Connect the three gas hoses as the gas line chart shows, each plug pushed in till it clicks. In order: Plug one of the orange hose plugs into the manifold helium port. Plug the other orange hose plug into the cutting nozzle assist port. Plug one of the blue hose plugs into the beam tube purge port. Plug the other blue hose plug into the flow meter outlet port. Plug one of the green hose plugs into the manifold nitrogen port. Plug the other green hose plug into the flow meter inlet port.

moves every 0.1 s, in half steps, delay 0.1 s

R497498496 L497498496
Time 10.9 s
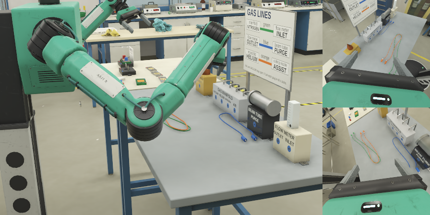C518 R535586616487568572598518501110e486596519 L476564769565558451431520431110e370591779

B500504504
B500514513
B501527525
R496498511 L496502511 B501540537
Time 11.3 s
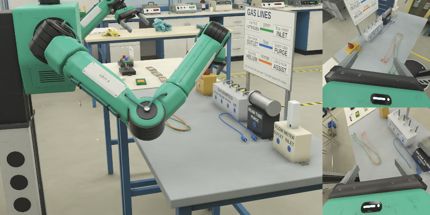C518 R535586621485567572598518503110e488596523 L472563773566559453432520429110e368591781

B500551547
B499558555
B499563559
B499565561
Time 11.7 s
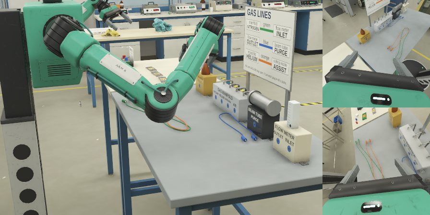C518 R531586666475568569597518517110e498596557 L447564807572558463443519420110e345591797

B499563559
B499558556
B499551548
B500540537
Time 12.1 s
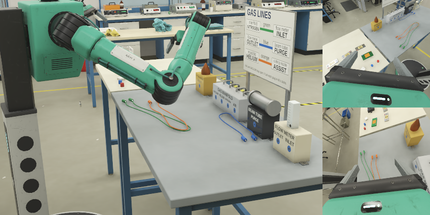C518 R517586715464568564593518533110e503596602 L411564840577558475457519412110e312591813

B501527526
B501513513
hold
hold
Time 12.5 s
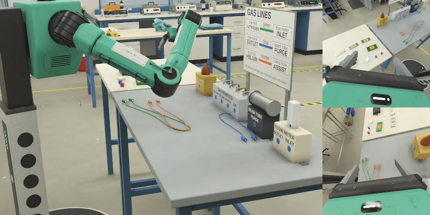C518 R511586732460568561590518538110e503596623 L397564851579558480463519409110e296591818

hold
hold
hold
hold
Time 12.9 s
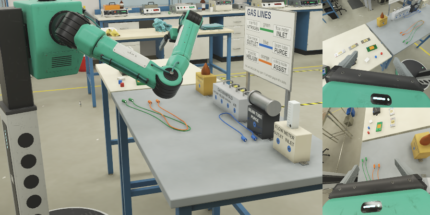C518 R511586731460568562590518539110e503596623 L397564850579558480463520409110e296591818

hold
hold
hold
hold
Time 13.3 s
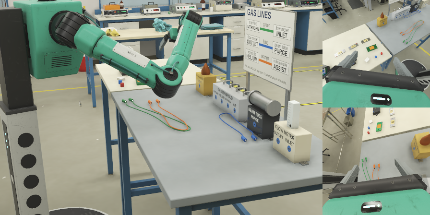C518 R511586731460568562590518538110e503596623 L397564850579558480463520409110e296591818

E495499
E475495
E444489
E409482
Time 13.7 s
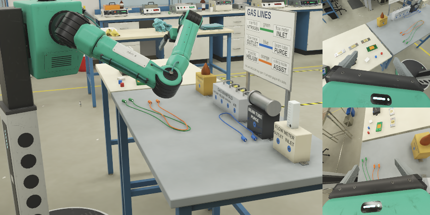C518 R511586731460568562590518538110e503596623 L397564850579558480463520409110e296591818

E381476
E367473
E368474
E386477
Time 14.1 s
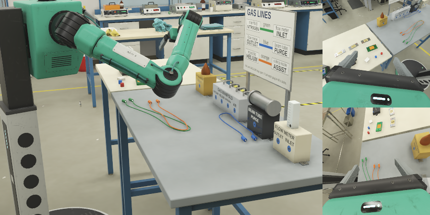C518 R511586731460568562590518538110e503596623 L397564850579558480463520409110e296591818

E418484
hold
hold
hold
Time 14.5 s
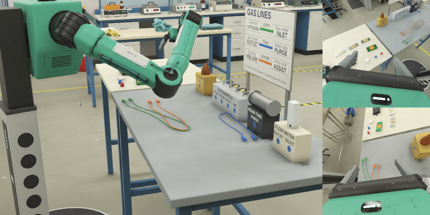C518 R511586731460568562590518538110e503596623 L397564850579558480463520409110e296591818

hold
hold
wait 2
R490516500498500496500
R480536504494502492493
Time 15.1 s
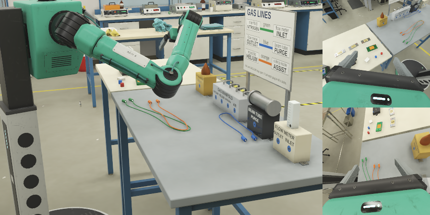C518 R511586731460568562590518538110e503596623 L397564850579558480463520409110e296591818

R468562508488502488500
R462582512482502484469
R456596514480504482500
R456602512478504480460
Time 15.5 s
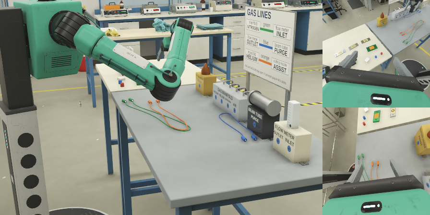C518 R504601734468577555593513536072e502599623 L397564850579558480463520409110e296591818

R458604508478504480500
R462602508478504480483
R472602506480504482500
R482598506480502482500e484528524
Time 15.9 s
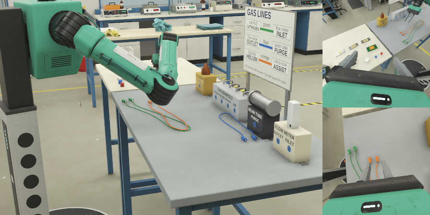C518 R496623736481589542595505531034e499604625 L397564850579558480463520409110e296591818

R492578504486502488500
R496554504492502492500
R500526502
hold
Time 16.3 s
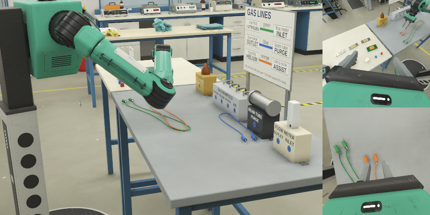C518 R494638738489593534595500530034e496608629 L397564850579558480463520409110e296591818

hold
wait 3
R500496496
hold
R498498496
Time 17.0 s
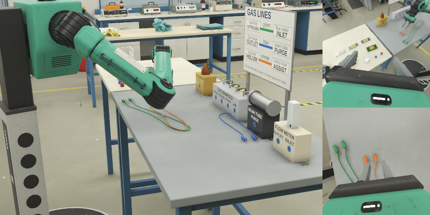C518 R494638738490593534595500530034e496609629 L397564850579558480463520409110e296591818

hold
hold
R496516502
R494534508500498500500
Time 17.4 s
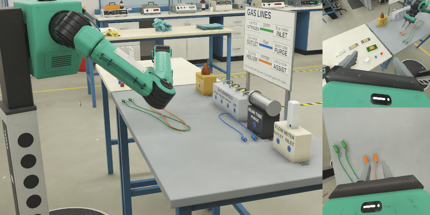C518 R494638738490593534595500530034e496609629 L397564850579558480463520409110e296591818

R492546512500496502500
R494546512
R496540508
R496530504
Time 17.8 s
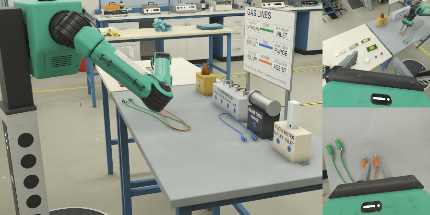C518 R493648741488593534595501532034e494612630 L397564850579558480463520409110e296591818

R496522502
R498516500
hold
R500502498
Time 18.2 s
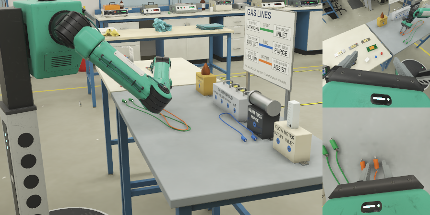C518 R492652742488593534595501532034e492613631 L397564850579558480463520409110e296591818

R500500498500498500491
hold
R498500498500500500500
hold
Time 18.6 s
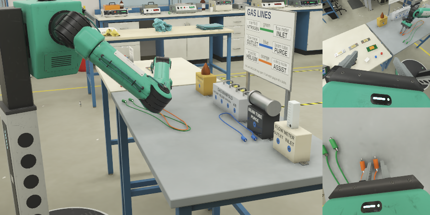C518 R492652741488593534595500532025e493613631 L397564850579558480463520409110e296591818

hold
R498500498500500500475
hold
hold
